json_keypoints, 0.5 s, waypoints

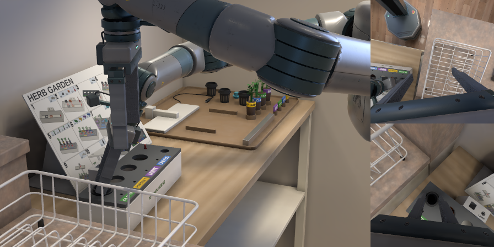R 736 160 105, 35 9 -93, 25 -97 0, 41. L 624 400 331, 0 0 -100, 0 100 0, 128. Base. Camera 440 1409 697, 7 -94 -33, -100 -7 -2
{"right": {"points": [693.9, 149.8, 216.5, 728.9, 189.9, 104.7, 744.0, 131.0, 104.8]}, "left": {"points": [624.1, 400.0, 451.4, 623.8, 474.0, 331.3, 623.9, 326.0, 331.4]}, "base": [0.0, 0.0, 0.000]}

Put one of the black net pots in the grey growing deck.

{"right": {"points": [693.3, 149.2, 216.0, 727.0, 196.2, 104.5, 744.9, 124.6, 104.2]}, "left": {"points": [624.2, 399.8, 451.3, 623.8, 473.8, 331.4, 624.0, 325.8, 331.3]}, "base": [0.0, 0.1, 0.000]}
